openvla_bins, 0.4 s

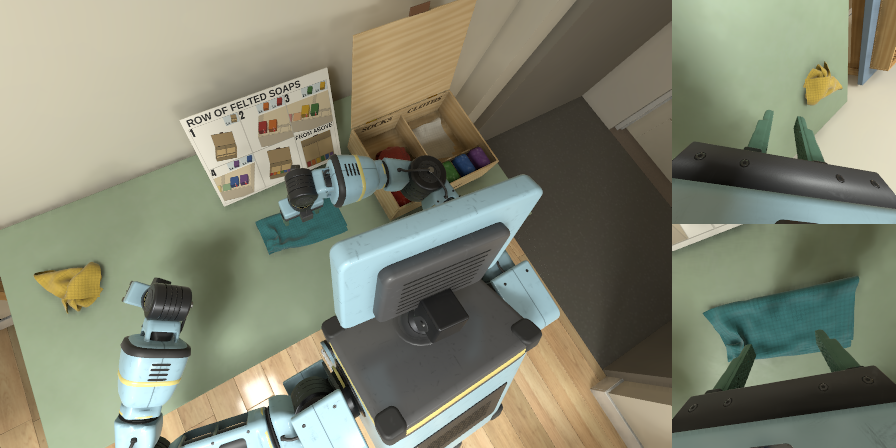R -102 -25 1011, -9 30 95, 90 -38 21, 84. L -464 176 835, -65 10 76, -72 -42 -56, 30. Base. Camera 1868, 10 -30 -95

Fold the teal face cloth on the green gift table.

129 135 145 128 129 130 195 128 128 128 128 128 128 70 128 128 128
